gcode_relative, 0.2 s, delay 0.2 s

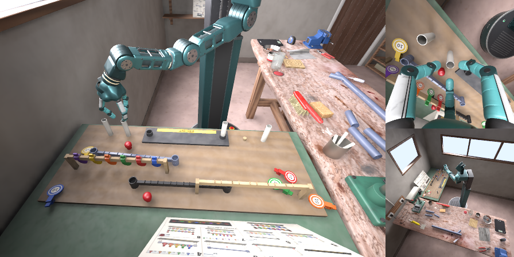R 295 -621 140, 0 0 -100, 8 100 0, 42, tips 0 -30 153, 26 15 153, -25 15 153. Base. Camera 913 -495 612, -68 21 -71, 29 96 1

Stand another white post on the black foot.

G91 G1 X0.2 Y0.4 Z-16.6 A0.0 B0.0 C0.0 S41.7
